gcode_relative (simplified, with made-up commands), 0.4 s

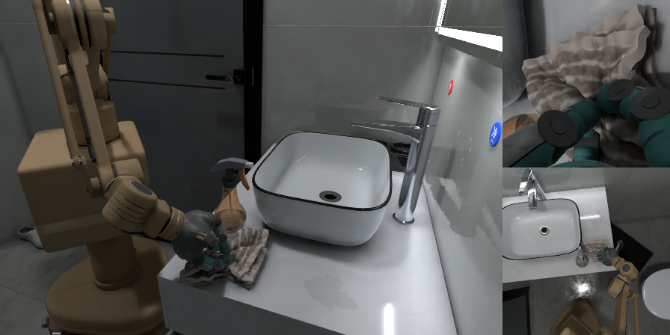R 262 -606 41, 76 -9 -64, -64 8 -77, 9, tips 0 1 112, 18 11 118, -19 11 119. Camera 96 -1112 480, 37 83 -43, 91 -41 0

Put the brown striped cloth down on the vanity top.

G91 G1 X0.0 Y-0.4 Z4.8 A0.0 B0.0 C0.0 S6.6
M100 (thumb) 0.0 -24.6 17.7
M100 (index) 24.7 13.8 20.0
M100 (middle) -25.1 13.5 19.3
